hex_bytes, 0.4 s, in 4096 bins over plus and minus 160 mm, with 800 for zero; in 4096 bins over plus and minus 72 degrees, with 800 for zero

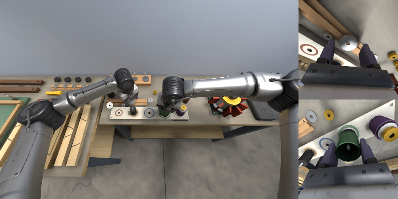R 86 489 230, 2 100 8, 96 0 -26, 53. L -109 546 311, 0 100 0, 82 0 57, 60. Base. Head 0 61. Camera 1450, 0 87 49, 100 0 0

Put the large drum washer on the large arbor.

7E480092C80080080077C7FA7FC8C18008008005CA800800800800800
